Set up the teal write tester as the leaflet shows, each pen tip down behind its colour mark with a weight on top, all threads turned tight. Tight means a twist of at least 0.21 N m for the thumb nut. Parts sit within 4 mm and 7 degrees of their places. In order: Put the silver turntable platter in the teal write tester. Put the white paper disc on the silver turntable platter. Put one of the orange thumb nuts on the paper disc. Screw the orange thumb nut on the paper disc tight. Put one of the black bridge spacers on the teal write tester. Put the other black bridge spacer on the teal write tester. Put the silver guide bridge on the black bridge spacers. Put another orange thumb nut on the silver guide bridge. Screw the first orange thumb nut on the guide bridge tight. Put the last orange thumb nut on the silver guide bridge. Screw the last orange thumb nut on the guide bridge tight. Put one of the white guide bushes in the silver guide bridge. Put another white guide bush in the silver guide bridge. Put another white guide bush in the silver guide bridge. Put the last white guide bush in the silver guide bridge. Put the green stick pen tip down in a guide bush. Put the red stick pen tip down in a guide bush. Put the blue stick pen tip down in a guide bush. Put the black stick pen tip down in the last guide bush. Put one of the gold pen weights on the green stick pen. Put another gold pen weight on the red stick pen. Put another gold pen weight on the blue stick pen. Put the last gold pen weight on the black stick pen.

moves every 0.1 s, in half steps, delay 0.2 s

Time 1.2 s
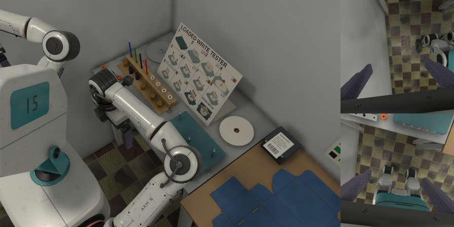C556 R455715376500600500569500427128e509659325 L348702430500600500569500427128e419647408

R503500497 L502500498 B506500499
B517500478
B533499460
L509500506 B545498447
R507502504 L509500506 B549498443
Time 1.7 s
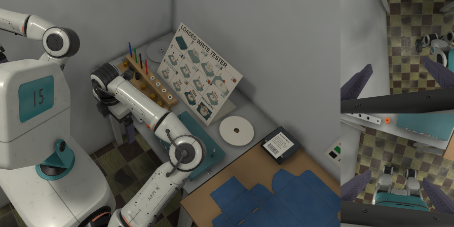C556 R462715379501600500567500425128e516659328 L357702436500600500567500425128e428647413

B545498448
B534498461
B518499479
L493500496
R492498498
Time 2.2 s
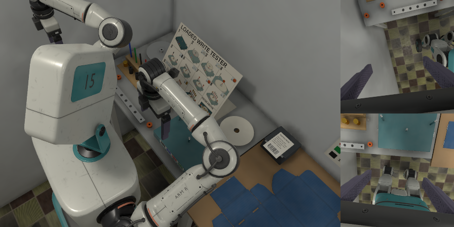C556 R490715384500600500553500415128e532660323 L395702458499600500553500415128e460647422

hold
hold
hold
hold
hold
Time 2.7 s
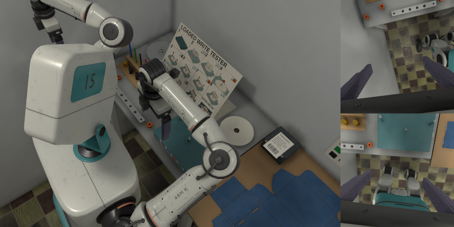C556 R488715383500600500554500416128e532660323 L394702457500600500553500415128e459647422

hold
R500500498 L502500502
R497498487 L510504509500504498500
R494496472 L522512519502512498492
R490492446 L542520540505522497500
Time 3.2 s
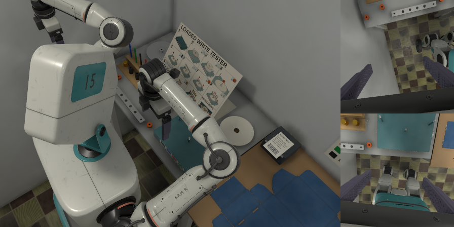C556 R488715382500600500554500416128e532659323 L394703458500600500553500415128e459647422

R485488423 L559528557507528495485
R480486409 L569532565510532494500
R479486405 L573534568512534494489e517512489
R479486405 L573534568512536494500e514510491
R481488414 L574532570513536495494e513514497
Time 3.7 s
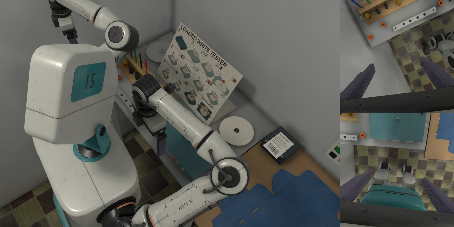C556 R483712362500600501553500416128e537657310 L410710473505600506528504404106e464651421

R486490437 L574534570513536497500e512516501
R492494461 L574534570513534497493
R496496481 L574534572513534497500
L572534570515536497494
L572534570515536497500
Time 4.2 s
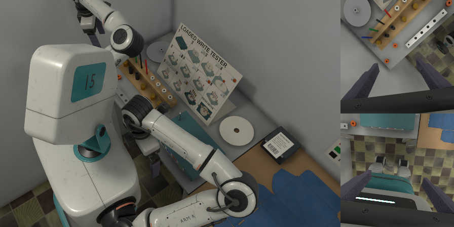C556 R480710347500600501553500415128e538655301 L430719492511598514496514401093e467656422

L572534570515534499493
L572536570516534500500
L572538570516534500493
L569542567516534500500e499522522
L565550564516534502494
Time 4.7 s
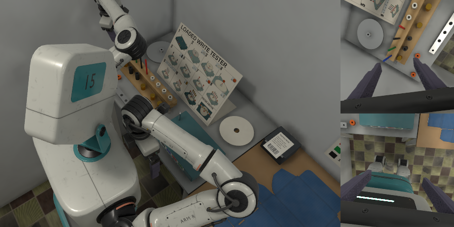C556 R480710347500600500553500415128e538655301 L450729511517596522464527411073e469663427

L560556561518534502500
L557564558518532502493
L555568556518532502500
L555570554520534502494
L554572553519532504500
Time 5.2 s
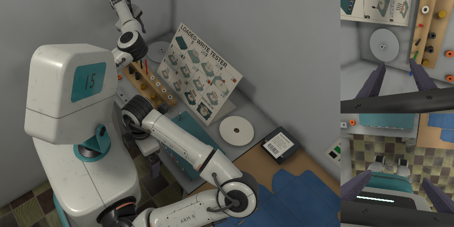C556 R480710347500600500553500415128e538655301 L467746527524593529438537431060e469673434

L553572555519532504493
L553572555521532505500
L553572555521532505494
L552568553519530506500
L546562549519526506500
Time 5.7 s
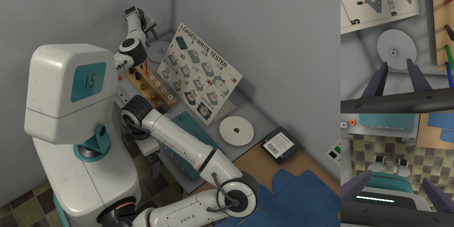C556 R480710347500600500553500415128e538655301 L482765541530588537419544461041e466689443

L535548537516520504500
L521530523513518505500
L509512512517538516500
L503502505524560528500
L500500502529570533500
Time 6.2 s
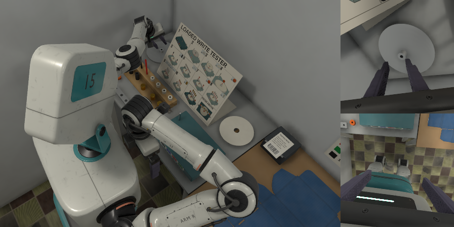C556 R480710347500600500553500415128e538655301 L491776549533585541409540490041e460701449

L500500500529572535500
L498500500529572535500
L500500500525568532500
L500500502516542520500
L500500502506516508500
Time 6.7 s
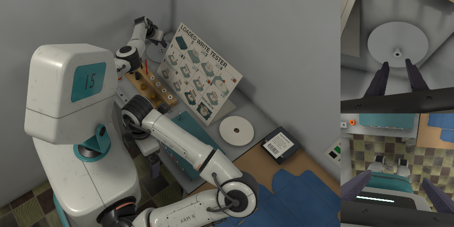C556 R480710347500600500553500415128e538655301 L491776549533585542417504556041e461702448

hold
hold
hold
Le503512497
Le504526493
L498500500e504532493
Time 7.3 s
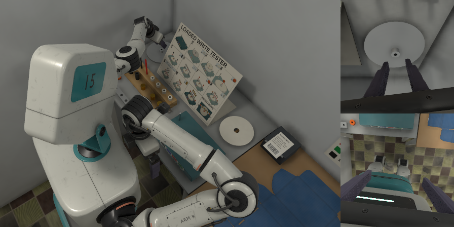C556 R480710347500600500553500415128e538655301 L491776549533585542422500562041e461703448

Le499538494
Le497538495
Le495534497
Le492534498
Le488536499
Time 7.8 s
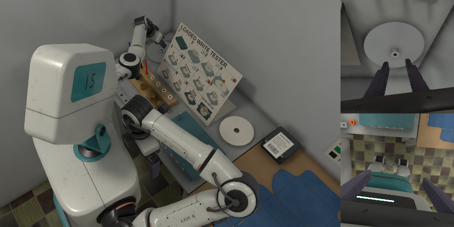C556 R480710347500600500553500416128e538655301 L490776549533585542421500562041e460713447

Le484538500
Le481536502
Le481532504
Le478528505
R500500500 Le476526507
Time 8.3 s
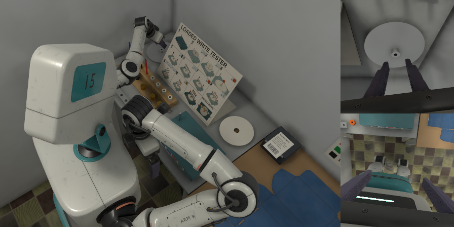C556 R480710347500600500553500415128e538655301 L490776549532585542421500562041e456722447

Le473526508
Le473522508
L500500500
hold
hold
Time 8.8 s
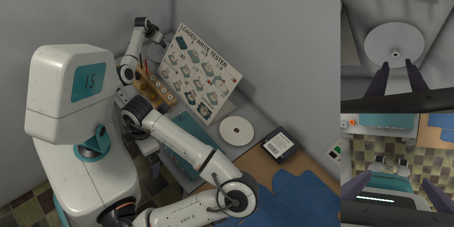C556 R480710347500600500553500416128e538655301 L490776549532585542421500562041e450728449

L500490500503498503500
L498478500506496508500
L497458497511494517500e534494477
L495438495515494522500e550486468
L494426492519492525500e554482463
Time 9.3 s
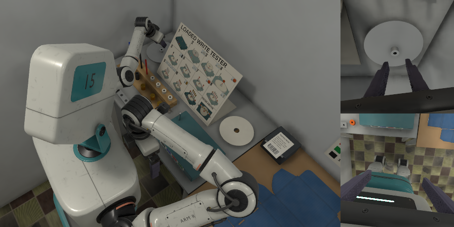C556 R480710347500600500553500415128e538655301 L490773549528585545420494560041e454728446

L489424493520490529500e544484467
L489424493520490529500
L491422494520490527500
L491420494520490527500
L492422492520490529500
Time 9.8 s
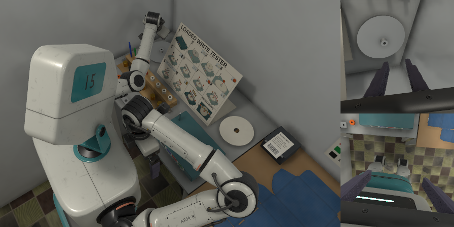C556 R480710347500600500553500415128e538655301 L488753547503579561421465550041e465725438

L494422492520490527500
L494420492520490527500
L492418492522492528500
L492420492522492528500
L494420492521490525500
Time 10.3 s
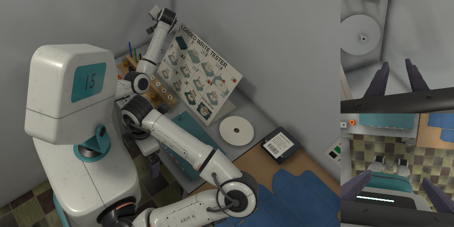C556 R480710347500600500553500415128e538655301 L486731545478563575430436533041e469721435

L494418490521490525500
L494418490522492528500e500486508
L494418490522492528500
L494416490523492526500
L494416488523492526500
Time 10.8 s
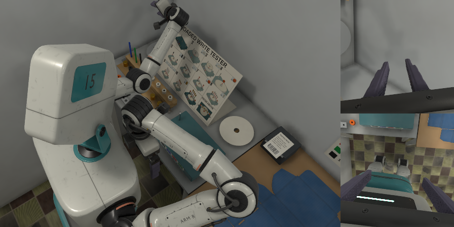C556 R480710347500600500554500416128e538655301 L484708542459538583448416513041e470717436

L494416488523490526500
L496416489523490526500
L496416489523492526500
L496416489523492526500
L499416487523492526500
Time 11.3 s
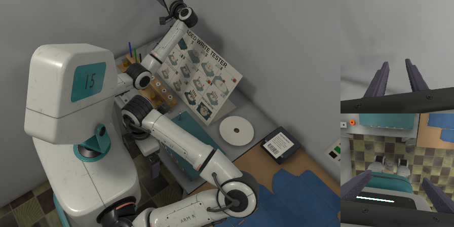C556 R480710347500600500553500415128e538655301 L483685539446508584470405490041e470712437

L499416487523492526500
L499416485525494526500
L499416485525494526500
L499416485523492526500
L499416485523492526500e484482523
